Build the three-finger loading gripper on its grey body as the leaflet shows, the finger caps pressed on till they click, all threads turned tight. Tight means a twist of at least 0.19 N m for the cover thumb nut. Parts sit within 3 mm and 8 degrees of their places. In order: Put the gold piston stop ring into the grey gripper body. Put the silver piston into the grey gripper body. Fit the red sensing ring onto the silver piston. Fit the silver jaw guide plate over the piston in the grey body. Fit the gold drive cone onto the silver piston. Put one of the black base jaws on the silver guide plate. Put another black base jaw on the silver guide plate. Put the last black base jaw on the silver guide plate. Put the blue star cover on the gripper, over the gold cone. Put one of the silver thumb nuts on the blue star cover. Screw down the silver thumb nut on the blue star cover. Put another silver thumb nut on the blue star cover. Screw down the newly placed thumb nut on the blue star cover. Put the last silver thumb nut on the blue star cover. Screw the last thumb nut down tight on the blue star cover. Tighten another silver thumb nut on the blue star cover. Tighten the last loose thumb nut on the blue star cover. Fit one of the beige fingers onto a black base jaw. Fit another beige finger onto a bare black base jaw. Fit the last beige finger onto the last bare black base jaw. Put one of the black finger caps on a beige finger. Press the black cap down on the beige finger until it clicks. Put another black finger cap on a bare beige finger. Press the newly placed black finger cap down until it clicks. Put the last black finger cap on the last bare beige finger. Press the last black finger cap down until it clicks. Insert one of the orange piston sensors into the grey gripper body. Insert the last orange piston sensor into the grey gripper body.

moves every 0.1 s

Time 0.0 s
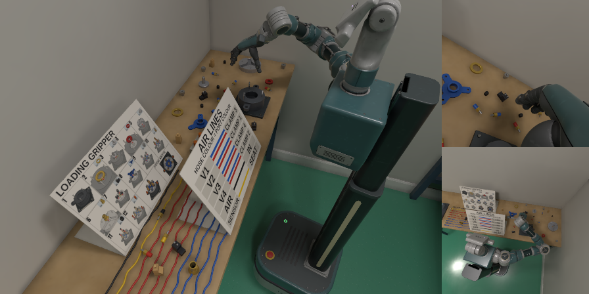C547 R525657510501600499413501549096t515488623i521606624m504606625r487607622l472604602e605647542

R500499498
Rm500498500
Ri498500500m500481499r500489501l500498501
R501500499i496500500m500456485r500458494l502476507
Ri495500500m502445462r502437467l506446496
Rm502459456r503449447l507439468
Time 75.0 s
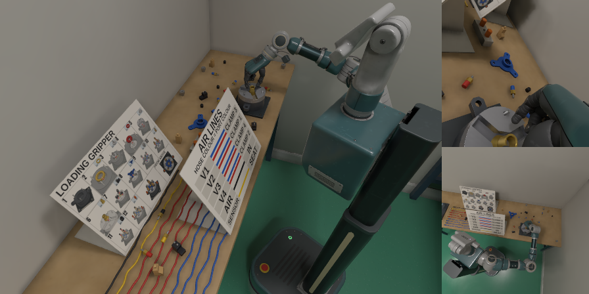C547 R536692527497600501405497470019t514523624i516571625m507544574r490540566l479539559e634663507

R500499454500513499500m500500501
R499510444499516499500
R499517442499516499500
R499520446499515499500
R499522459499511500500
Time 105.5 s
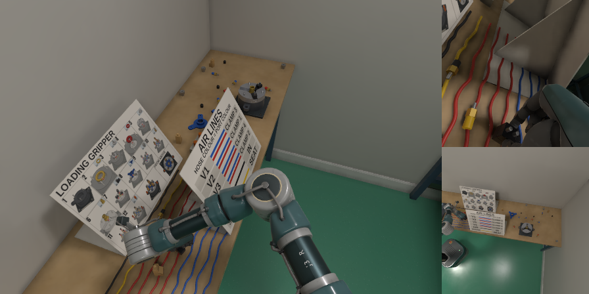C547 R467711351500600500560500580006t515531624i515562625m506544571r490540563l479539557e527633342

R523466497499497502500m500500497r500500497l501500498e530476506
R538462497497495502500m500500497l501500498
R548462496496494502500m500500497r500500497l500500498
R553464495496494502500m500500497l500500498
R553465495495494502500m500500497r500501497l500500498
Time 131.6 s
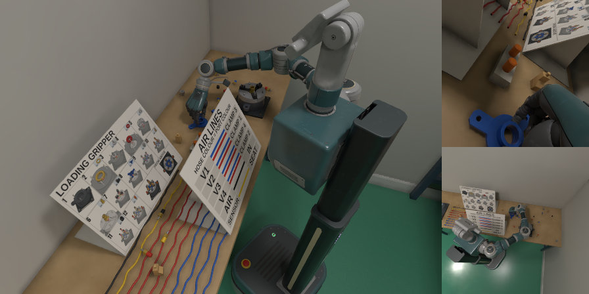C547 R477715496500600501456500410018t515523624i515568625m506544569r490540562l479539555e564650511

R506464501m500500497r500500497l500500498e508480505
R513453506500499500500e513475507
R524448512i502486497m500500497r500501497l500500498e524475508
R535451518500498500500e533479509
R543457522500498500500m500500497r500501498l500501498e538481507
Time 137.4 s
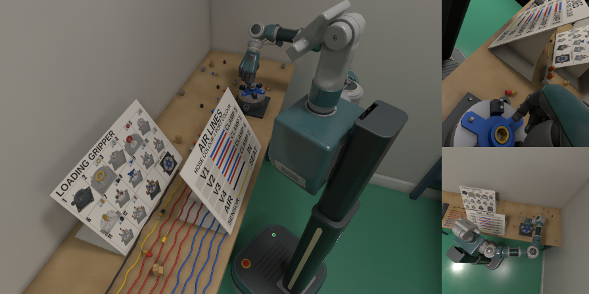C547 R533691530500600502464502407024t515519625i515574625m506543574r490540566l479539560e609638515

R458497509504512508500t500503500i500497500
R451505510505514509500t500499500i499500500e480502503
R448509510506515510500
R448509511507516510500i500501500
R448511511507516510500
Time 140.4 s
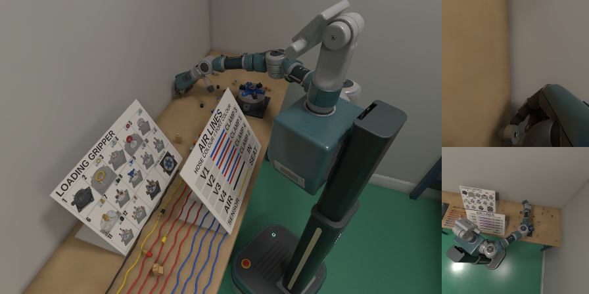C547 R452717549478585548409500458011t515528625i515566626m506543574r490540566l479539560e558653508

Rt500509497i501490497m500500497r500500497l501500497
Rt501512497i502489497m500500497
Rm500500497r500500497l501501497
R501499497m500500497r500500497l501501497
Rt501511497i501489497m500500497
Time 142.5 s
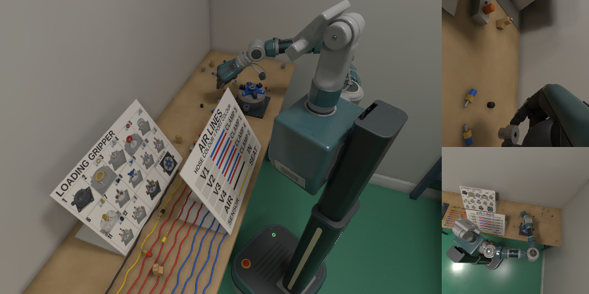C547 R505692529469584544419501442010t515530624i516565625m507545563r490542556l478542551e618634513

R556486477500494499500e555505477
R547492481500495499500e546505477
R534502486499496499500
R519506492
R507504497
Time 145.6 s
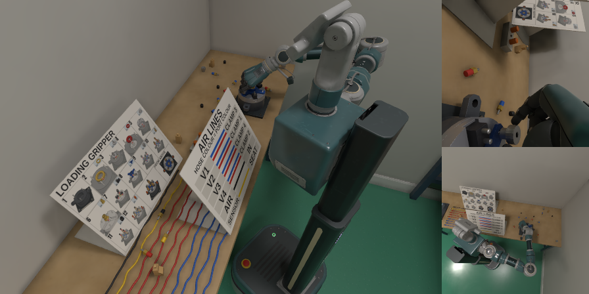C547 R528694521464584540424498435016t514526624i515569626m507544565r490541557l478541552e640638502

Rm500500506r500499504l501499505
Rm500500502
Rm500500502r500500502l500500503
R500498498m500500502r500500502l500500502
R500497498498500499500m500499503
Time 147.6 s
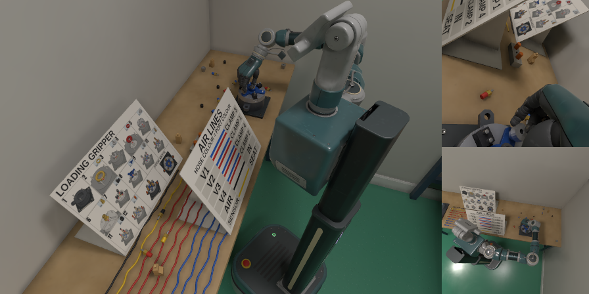C547 R530692521500600500424500435013t515527624i516567625m507544574r490540566l478539560e621634512

R485500520t500510498i500488497l501500497
R483501505t500507498i501485496m500500497r500500497l501501497
R484500487t500504499i501488497m500500497r500500497l501501498e489497503
R498498481t500492502i499508502m499500502r500500502l500500502e503497499
R513498482t500491503i498510503r499501503l500500503e517500495
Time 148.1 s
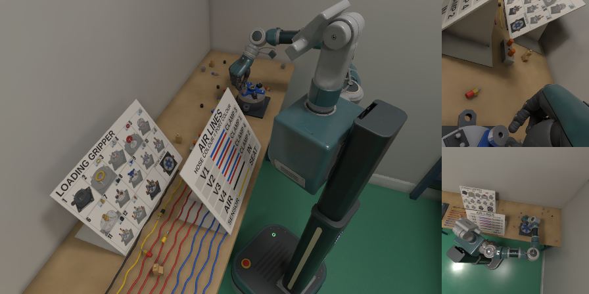C547 R522693523500600500424500435000t513535622i517555622m507544570r491540562l479540556e615633514

R516500478t505492502m500500502e519500494
R515500478t508498502m500500502r500500502l500500502e518501494
R518500494t510505500l500499501e517503494
R517500512t503504499
R501500517t500503499
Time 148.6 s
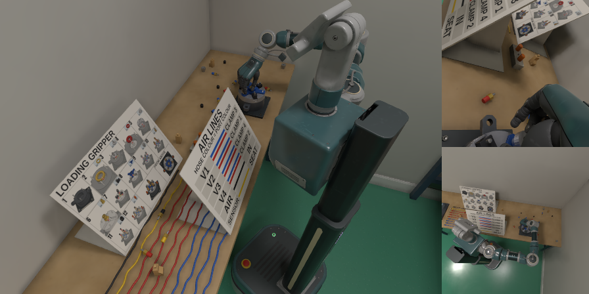C547 R531692518500600501424501435014t516525625i515565625m506544574r490540566l479539559e624634510

R487500514
R484500517
R486500519
R483500503i500493499
R484499485
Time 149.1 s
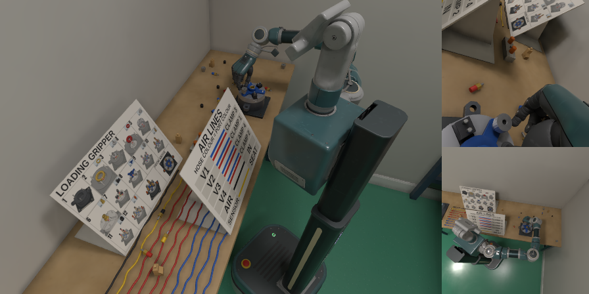C547 R524693526500600500424500435012t515528624i515566625m506544574r490540566l479539559e615634514

R498499480i500499500e503498499
R513499483e516497495
R515499479t504503500
R514500479t508506500
R517499495t507509499
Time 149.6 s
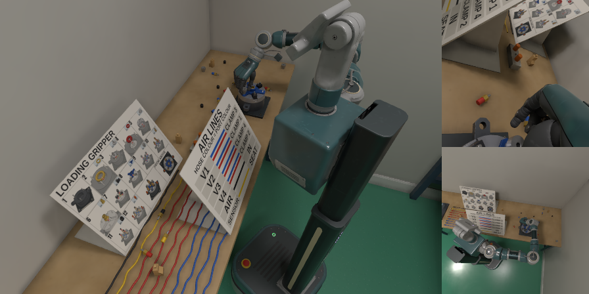C547 R528693517500600500424500435014t514525625i515565625m506544574r490540566l479539559e621633512

R517499512t502505499
R502500516t499500500
R487501514
R484500517
R486500519
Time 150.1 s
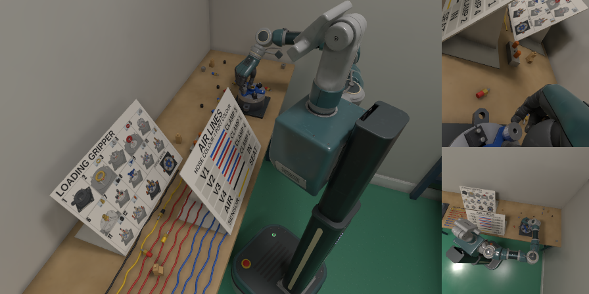C547 R527693524500600500424500435013t515529624i515571626m506544574r490540566l479539559e618634512

R484500503i500493499e486498504
R484499485i500496499e489497503
R498498480i500499500e503497499
R512499483
R515499479i500501500
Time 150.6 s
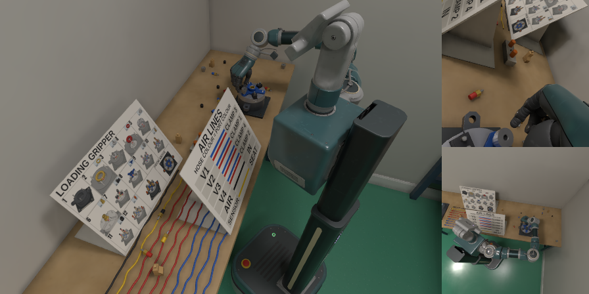C547 R524693521500600501424501435015t509524625i515565626m506544574r490540566l479539559e617633513

R514499479t508505500
R517499495t508509499
R517500512t503505499
R502501516t500501500
R487500514t498499500
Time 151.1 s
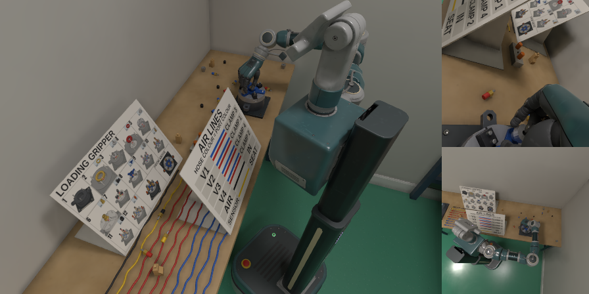C547 R532693520500600501424500435010t517530624i515565625m506544574r490540566l479539559e623634511

R484499517
R486500519e484498505
R484501503i499493499e485495504
R484499485
R498498480i500499500
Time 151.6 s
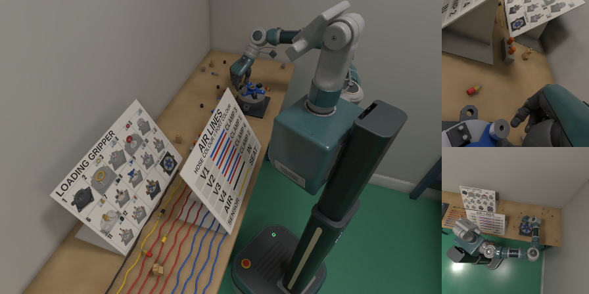C547 R522693524500600500424500435011t515528624i515565625m506544574r490540566l479539559e614633514

R513498483
R516499479t504502500
R514499479t509505500
R517499495t508509499
R517500513t503504499
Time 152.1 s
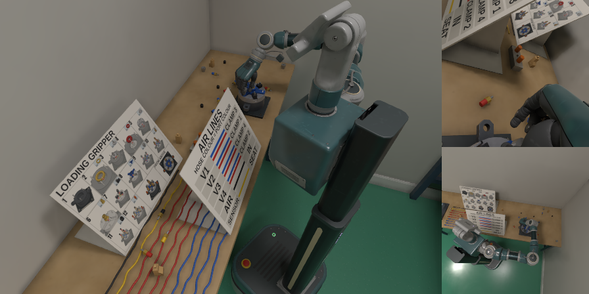C547 R530693517500600501424501435011t516528624i515565625m506544574r490540566l479539559e623634511

R502501517t499500500
R487500514
R484499517e480497507
R486500519e484497505
R483501503i499493499e486498504
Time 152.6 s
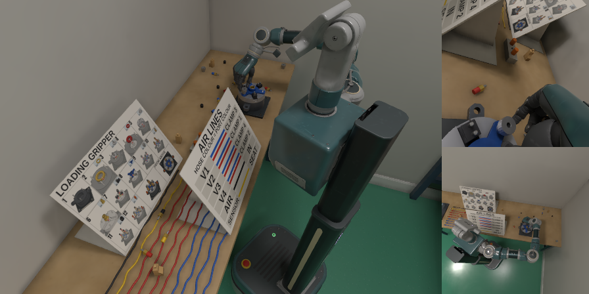C547 R526693526500600500424500435012t515528624i515568626m506544574r490540566l479539559e616633513

R481499486e488497503
R486497486i500499500
hold
R500500498
hold
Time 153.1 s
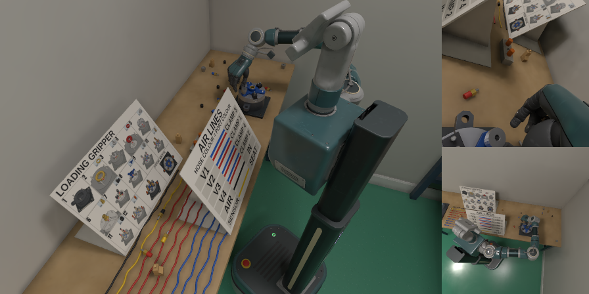C547 R520693523500600500424501435012t515527625i515565626m506544574r490540566l479539559e613632514

hold
Rt501501500
R499500498
hold
Rt501502500
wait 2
R510499493
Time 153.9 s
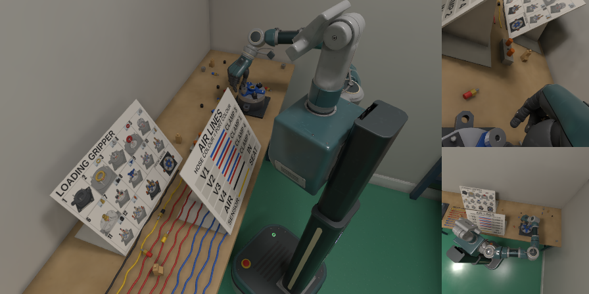C547 R520693523500600500424500435011t515528625i515565626m506544574r490540566l479539559e613633514

R518499488
R518500481
R514500477t509503500
R516499489t511508499
R518499509t507508498
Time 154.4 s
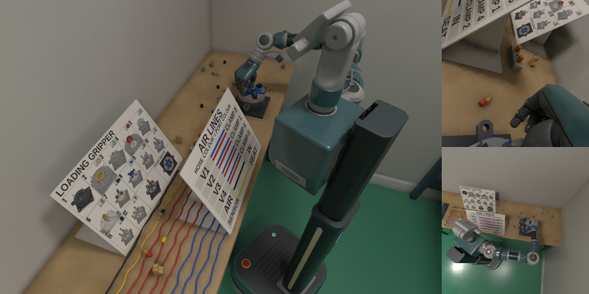C547 R529693517500600501424501435011t515528624i515565626m506544574r490540566l479539559e622634511

R506500517t501501500
R489501514t498499501
R484500516t497498501e480497507
R486499521e483495505
R484500507
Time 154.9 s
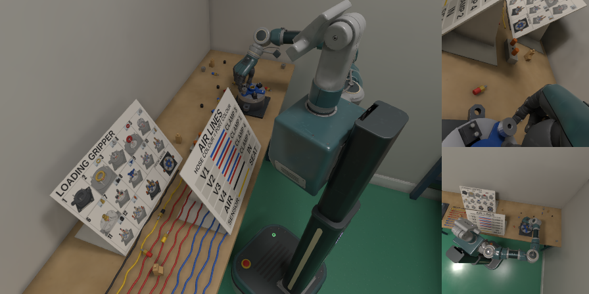C547 R526693526500600500424500435012t515529625i515568626m506544574r490540566l479539559e616633513

R482499487i500495499
R495498480i500499500
R511499482
R516499480
R514500477t508504500
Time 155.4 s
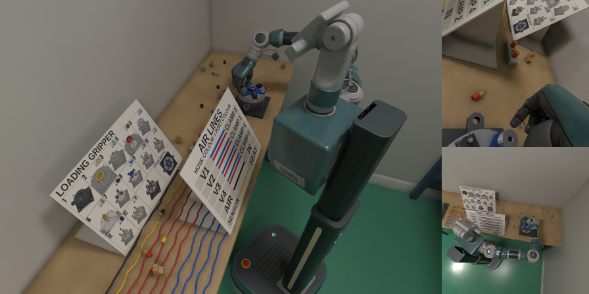C547 R526693520500600501424501435018t508521625i515565626m506544574r490540566l479539559e619633512

R516499490t510508499
R518499510t505507499
R506500517t500501500
R489501514e484498506
R484500516t498499500e480497507
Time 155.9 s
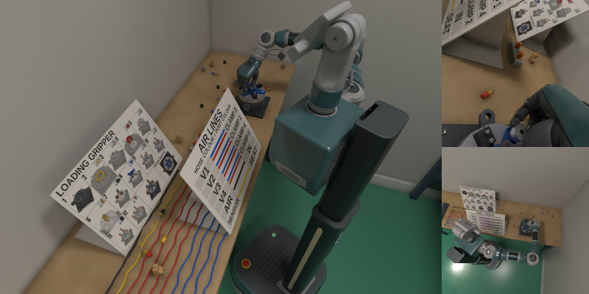C547 R531693521500600500424500435010t517529625i516565626m506544574r490540566l479539559e621634512

R486500521e484498505
R484500506i499494498e486499504
R482499487e488497503
R495498480
R511499483i500501500
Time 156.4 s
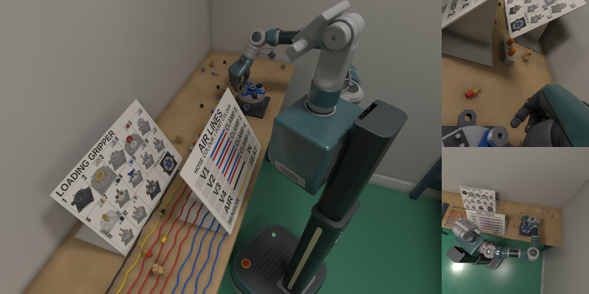C547 R522693522500600501424501435012t512527625i515564625m506544574r490540566l479539559e614633514

R516500480
R514499477t508504500
R516499490t510509499
R518500510
R506501517t500501500
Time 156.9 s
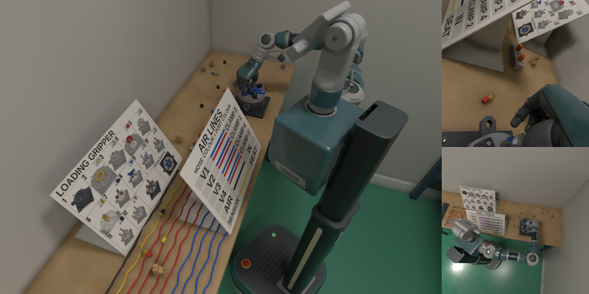C547 R530693517500600501424501435010t517529624i515565625m506544574r490540566l479539559e623634511

R489500514t498499500
R484499516e480498507
R486499521i499498500e481496506
R484501506i499494499
R482500487
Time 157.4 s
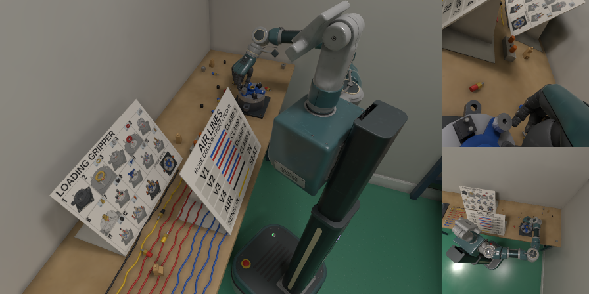C547 R524694526500600500424500435011t516529624i515566625m506544574r490540566l479539559e615633513

R495498480i500499500
R511498482
R516499480
R514500477t508504500
R516499490t509509500
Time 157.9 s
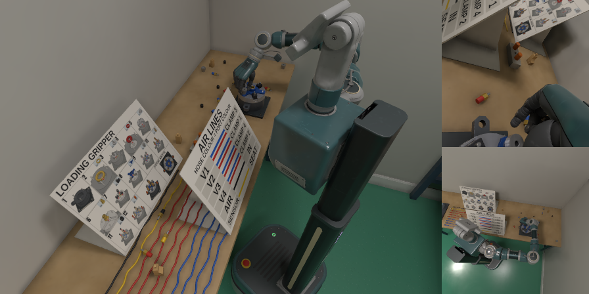C547 R527694517500600500424500435016t513523625i515565625m506544574r490540566l479539559e621633512

R518499510
R506500517t500501500e500499500
R489501514e486497505
R484500516t498499500e480498507
R487500521t499499500e484499505
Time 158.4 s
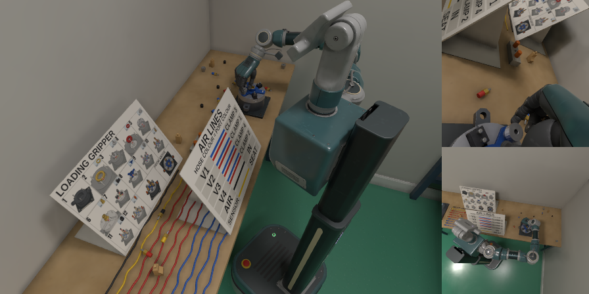C547 R528693522500600500424500435012t516529624i516569626m506544574r490540566l479539559e618633512

R484500506i499494499
R482499487i500495499
R494498480i500499500
R511499482
R516499480
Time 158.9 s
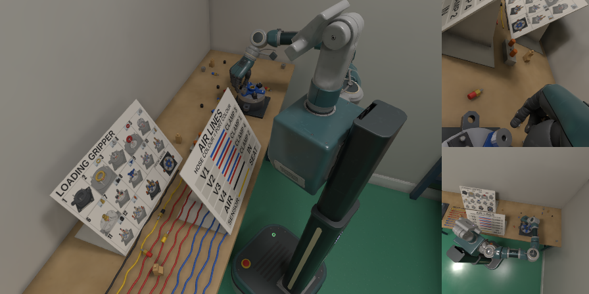C547 R524694521500600501424501435014t508525624i515565626m506544574r490540566l479539559e617633513

R514499477t508504500
R516499490t510509499
R518499510t506509499e513500495
R506500517t500502500
R489500514t498499500
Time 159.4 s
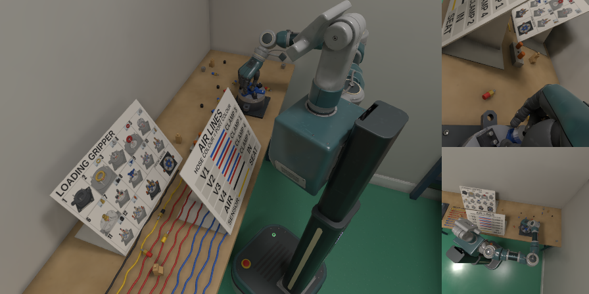C547 R531693521500600500424500435009t518531624i515565626m506544574r490540566l479539559e623633511

R484500516
R486499521
R483500508
R482500487i500495498
R495498480i500499499e502496499
